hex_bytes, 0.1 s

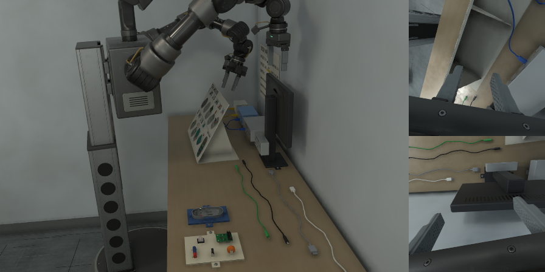R 261 301 1473, 0 100 0, -26 0 97, 110. L 97 482 1872, -37 91 -18, 86 41 31, 45. Base. Camera 755, -2 37 93, 100 4 0

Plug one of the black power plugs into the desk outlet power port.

80080080080080080000076E77E7E985B85989497D800800800
